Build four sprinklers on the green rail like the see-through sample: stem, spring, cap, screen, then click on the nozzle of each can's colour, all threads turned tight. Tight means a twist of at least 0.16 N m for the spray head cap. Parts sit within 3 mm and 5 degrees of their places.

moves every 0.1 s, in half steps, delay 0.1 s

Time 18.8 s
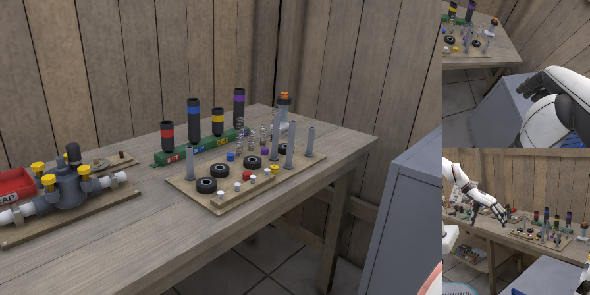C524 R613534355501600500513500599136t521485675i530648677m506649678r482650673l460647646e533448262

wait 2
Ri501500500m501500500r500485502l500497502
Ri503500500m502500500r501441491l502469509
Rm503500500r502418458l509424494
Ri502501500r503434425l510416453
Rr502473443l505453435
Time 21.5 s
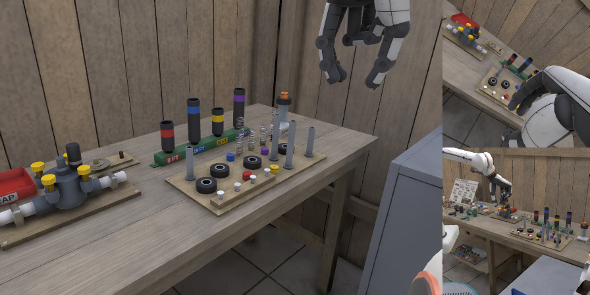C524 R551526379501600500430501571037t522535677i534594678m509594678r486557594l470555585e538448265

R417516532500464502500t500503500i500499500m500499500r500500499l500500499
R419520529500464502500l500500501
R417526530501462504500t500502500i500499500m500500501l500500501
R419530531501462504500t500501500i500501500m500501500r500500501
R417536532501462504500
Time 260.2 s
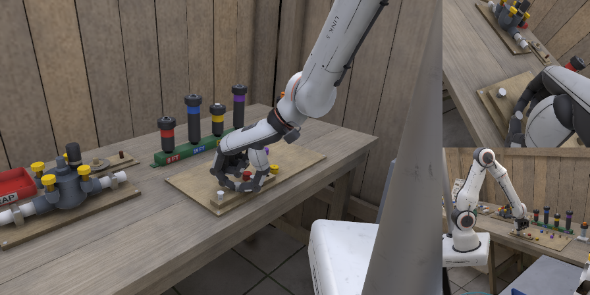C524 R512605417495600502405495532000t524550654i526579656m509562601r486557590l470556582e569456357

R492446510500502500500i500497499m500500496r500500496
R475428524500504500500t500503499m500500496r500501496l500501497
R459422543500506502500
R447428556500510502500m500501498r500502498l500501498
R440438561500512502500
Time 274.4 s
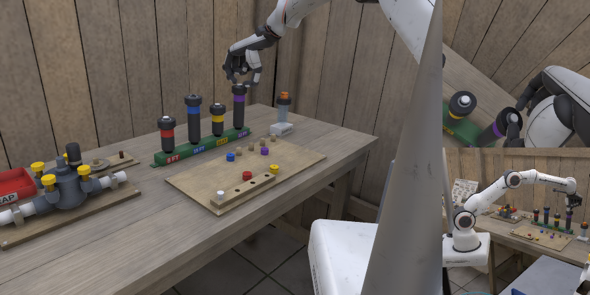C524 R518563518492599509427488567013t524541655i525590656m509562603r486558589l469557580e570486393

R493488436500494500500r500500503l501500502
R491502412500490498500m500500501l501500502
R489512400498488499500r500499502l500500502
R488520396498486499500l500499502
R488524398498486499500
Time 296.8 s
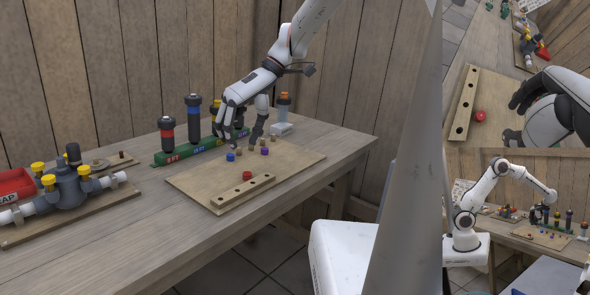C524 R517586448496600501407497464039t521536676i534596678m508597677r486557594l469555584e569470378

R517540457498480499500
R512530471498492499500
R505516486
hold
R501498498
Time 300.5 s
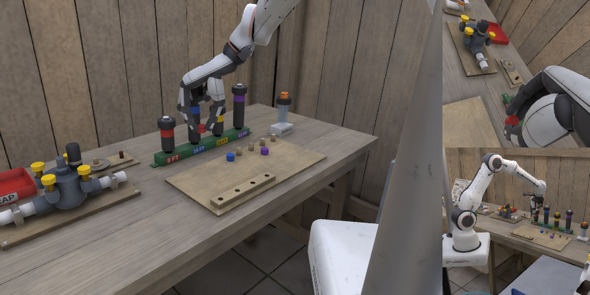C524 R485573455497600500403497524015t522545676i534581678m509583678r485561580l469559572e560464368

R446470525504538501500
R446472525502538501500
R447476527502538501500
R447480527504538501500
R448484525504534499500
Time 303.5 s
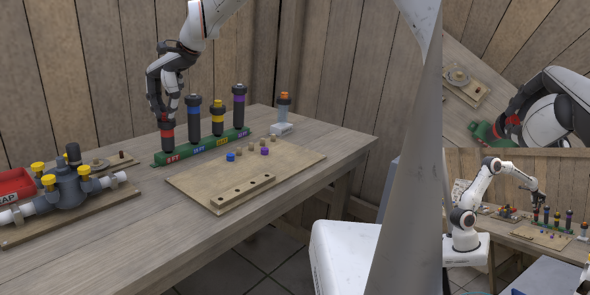C524 R461571466497600504426495567012t521546675i535578677m507582676r485561580l469559572e548470369

R503498497t500499500i500499500m500499500
R503494497i500501500m500501500
Rt500499500i500501500m500501500
R503496497t500500499i500502500m500502500
R503494497t500498500i500502500m500502500
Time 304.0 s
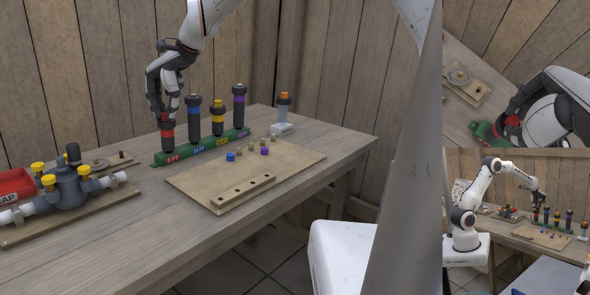C524 R461571466498600503426496567017t521543676i535580678m507584677r485561580l469559572e548470369

R503478497t500492500i500514500m501510500r500499502l501498504
R510456498t500491501i499517500m501513501r500497509l500498505
R528436497500498500500t500495501i499512500m501508501r500499507l501497505
R551430498500496500500t500500501r500499503l501499506
R576444499500494500500r500500503l501499505
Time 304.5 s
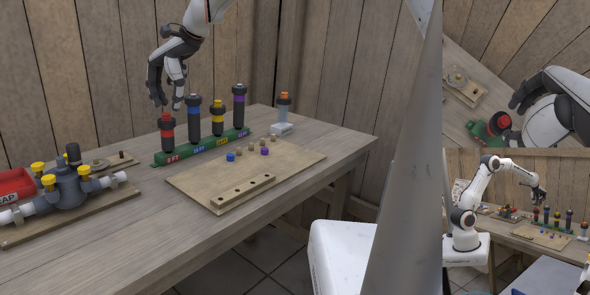C524 R465561466497600503425496567040t521535677i534597678m508597678r486559587l469556578e551467366

R594472496498492500500l501500505
R604502496498490500500r500500503
R604520496498492500500r500500503l500500502
R600538497500492498500
R594552498500492498500r500499502
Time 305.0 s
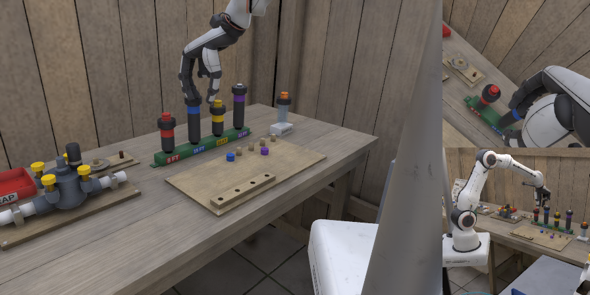C524 R493560466496600504420495560039t521536677i534597678m508596678r486558592l469555584e565459360

R585566496498492499500
R575576497498494499500r500499501
R557586497
R540594497500498500500
R522590497
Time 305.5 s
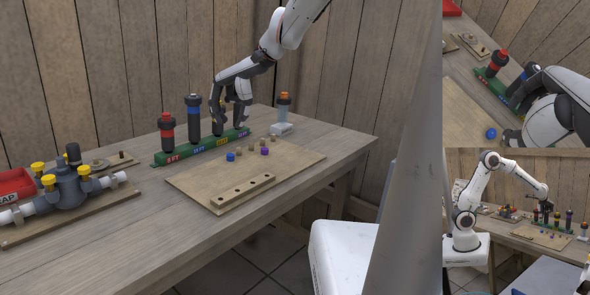C524 R509579466497600502418496557039t521536677i534597678m508596678r486557594l469555584e569461365

R510576498
R503558497
R501536498
R501516498
hold
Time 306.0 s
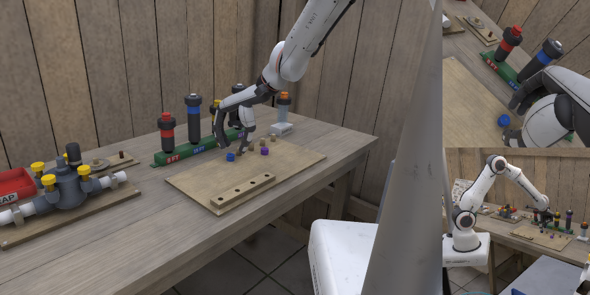C524 R511596466497600502417496556039t521536677i534597678m508596678r486557594l469555584e567466374

hold
R495510495t500505499i500498500m501497500
R488522493t500507499i500496500m501495500
R490524492t500506500i500496500m500495500
R497518497i500496500m500495500
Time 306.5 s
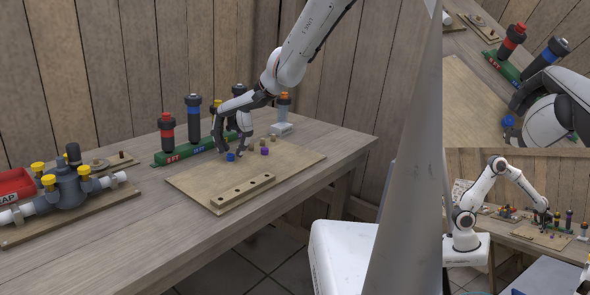C524 R510599465497600502417496556030t521542676i534594678m509592678r486557594l469555584e566468375

R501512498t500503500i500496500m500495500
R501510498t500504500i500496500m500495500
Rt500505500i500496500m500495500
Rt500504500i500496500m500495500
Rt500499500i500496500m500500499
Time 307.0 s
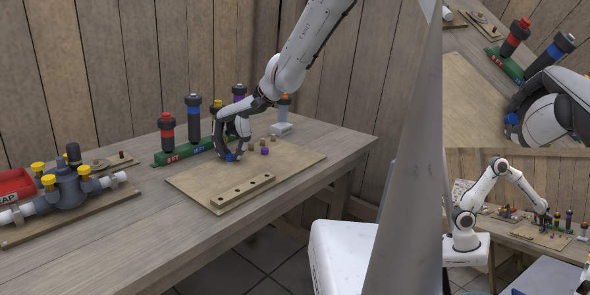C524 R509602465497600502417496556019t521546677i534588678m509586678r486557594l469555584e565469377

Ri500495500m500501499
Rt500506499i499499500m500497499
R502496500t501513497i499498499m500493499r500501497l501500497
R502480500t501512497m500494499r500500496l501501496
R501458498t501511497i499496499m499494498r500500496
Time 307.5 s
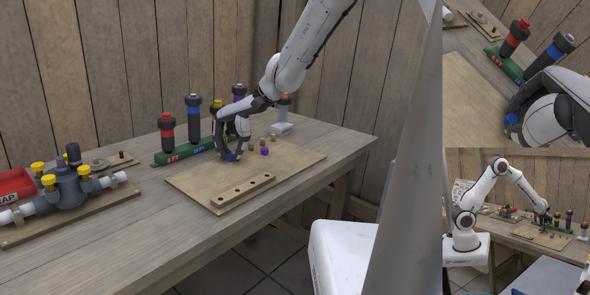C524 R509602465497600502418496556017t521547677i534586678m509584679r486557592l470556583e565469377

R501432498t501512497i499495498m499493497r500500496l501501496
R500412498r500501496
R497400503t501514496i499494498m500492497r500501496l501501497
R491396506500500498500t501515495m500492496r500501496l500501497
R478400513500504498500i499493498r500501496l500501497
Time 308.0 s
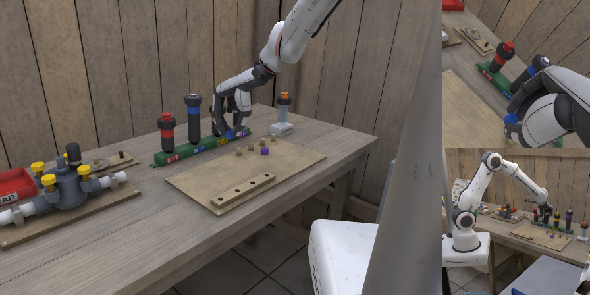C524 R509581465497600503418495556016t522548677i534586678m509584678r486558585l470557577e568462368

R464408523500508500500r500501496l500501497
R452418530500510500500l500501497
R443424536500512500500r499502498
R436436542500512500500
R432448543500514500500
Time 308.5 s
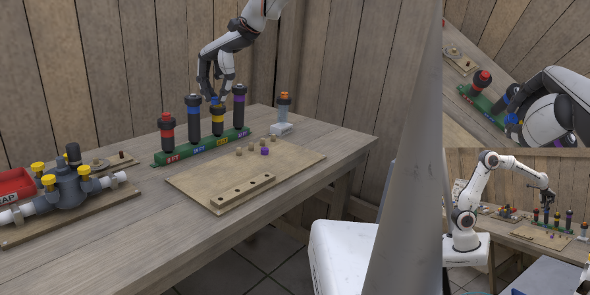C524 R495557475498600503423496564016t522548676i534586678m509584678r486560580l469559572e564462365

R433464540500514502500i499494498r500501499
R441478537502512501500
R459498526502508501500
R477508514
R493508504
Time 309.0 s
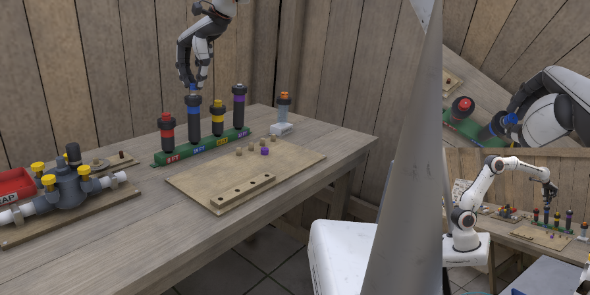C524 R481553483498600502429497571016t522548676i534586678m509584678r486561580l469559572e557469372

R500502498
hold
R501498498
Rt501518495i498492498m499490496
R504506499502502501500t502526491i498489496m499486494
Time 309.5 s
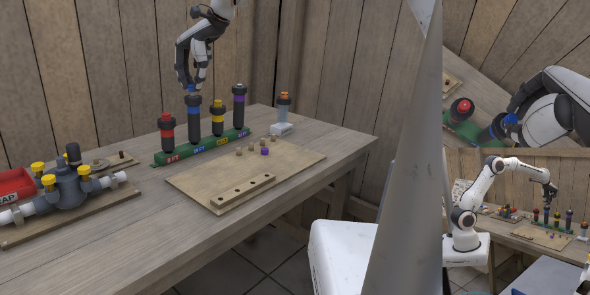C524 R481554483497600503429496571015t522548676i534586678m509584678r486561580l469559572e557469372

R508514498t502527491i498488496
R507516496502500501500
R503514497t501524492i498490497m499488495
R503516497t501518495i498492498m499490496
R503522495t501521493i498491497m500489495
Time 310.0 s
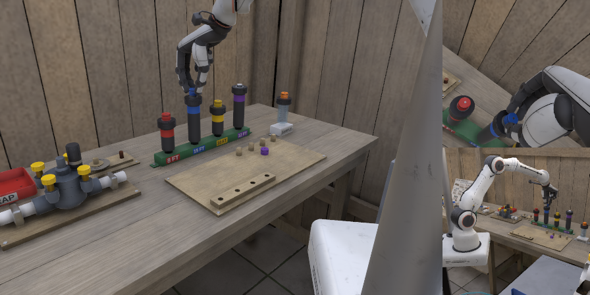C524 R481557484496600505430494571015t521548676i534586678m508583678r486561580l469559572e557468372

Rt502524492i498489496m500487494
R503518495t502527491i498488496m500486494
hold
hold
R503524495t503538484i497482494m498481491
R505532495t504544480i496480492m498478489
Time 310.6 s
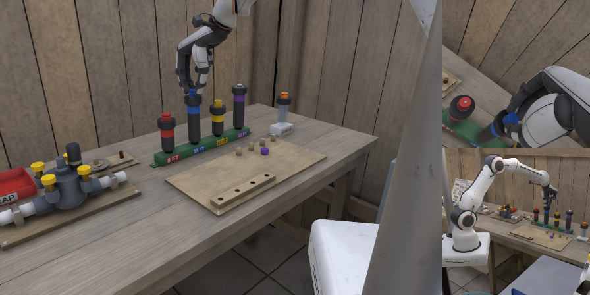C524 R481557484496600505430493571014t521548676i534585677m509583677r486561580l469559572e557468372

R504538493t506545480i496479492
R505538495t506544480
R505540495
hold
R503540495
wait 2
R503518495t502523492i498489496m500489495
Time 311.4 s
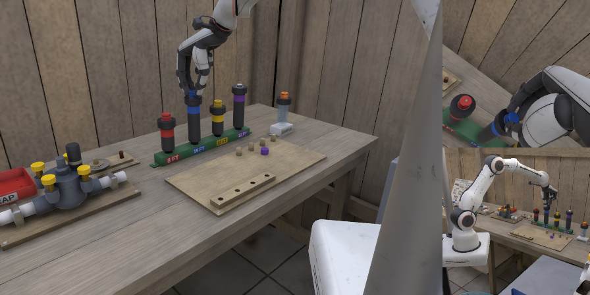C524 R481558483496600506430493571013t521550676i534586678m508583677r486561580l469559572e557468372

R503500495t500499500i500499500m500499500
R503496495i500501500m500501500
Rt500499500i500501500m500501500
Rt500499500i500502500m500501500
R503494497t500498500i500502500m500502500
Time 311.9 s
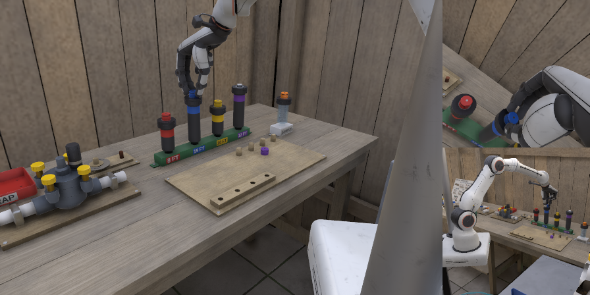C524 R481558483496600505430494571018t521547676i534589678m508586678r486561580l469559572e557468372

R505478497t500491500i499508500m500509500r500499502l500498504
R512458497500498500500t500490500i499511499m500512499r500497509
R528450496500490500500i500507500m500508500l501497505
R546462495500480500500i500501500m501502500r500499504l501499507
R556486495500470500500i500497500r500500503l501499505
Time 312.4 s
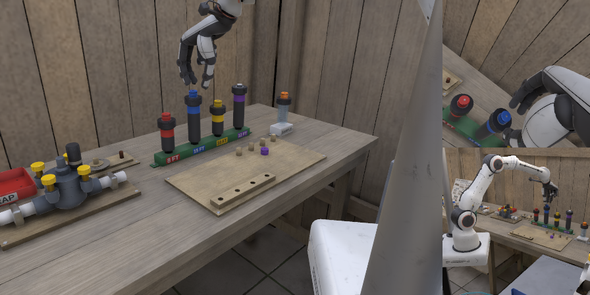C524 R486550482497600505426494567040t521537676i534600678m508598678r486558588l469556578e559466370

R560504494498464500500m500499500r500500503l501500505
R560518494498464500500r500500503
R560526494498464500500r500500503
R560534492498462499500r500500503l500500501
R560540494498462499500
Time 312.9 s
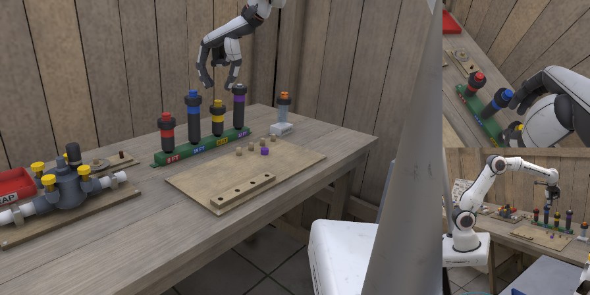C524 R501553481496600504408494540038t521537676i533597678m509597678r486558592l470556584e566467374

R560544494498462499500
R562548494498462500500
R560552494498464499500
R562556494498464499500
R560558492498462499500
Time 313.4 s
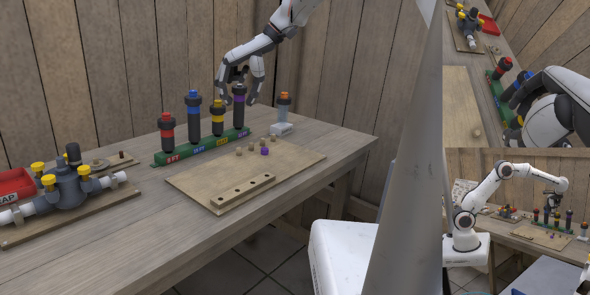C524 R517566480496600503400496506038t521537676i533597678m509597678r486558594l470556585e571474383

R560562492498462499500
R560570494498462499500
R560574494498464499500
R552574494498472499500
R542572494498480499500
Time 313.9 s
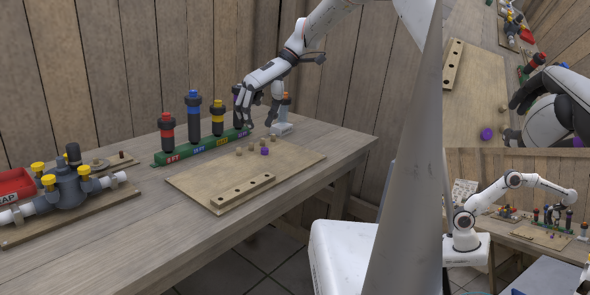C524 R532584479496600501404496472038t521537676i533597678m509597678r486558594l470556585e575486394

R528560496
R516540496
R507518496500500498500
hold
hold
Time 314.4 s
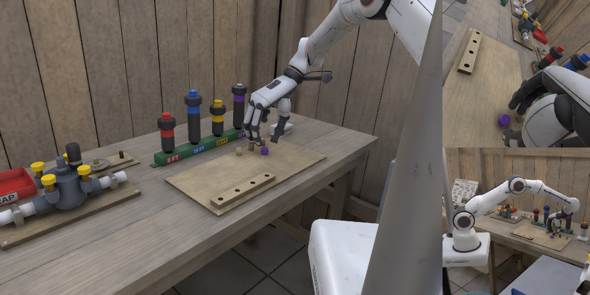C524 R538596478497600499406497466038t521537676i533597678m509597678r486558594l470556585e577494399

hold
R498510490t500503500i500496500m500496500
R496522484
R497524488t500503500i500496500m500496500
R499518494502500500500t500503500i500496500m500496500
R501514498i500496500m500496500
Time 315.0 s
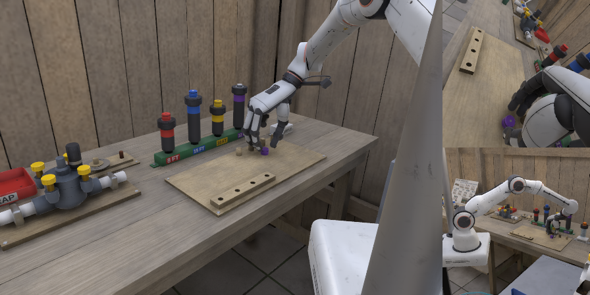C524 R537599477497600499406497466031t521540676i533593678m509593678r486558594l470556585e576494399

R501510498t500503500i500496500m500496500
Rt500503500i500496500m500496500
Rt500503500i500496500m500496500
Rt500503500i500496500m500496500
Rt500503500i500496500m500495500
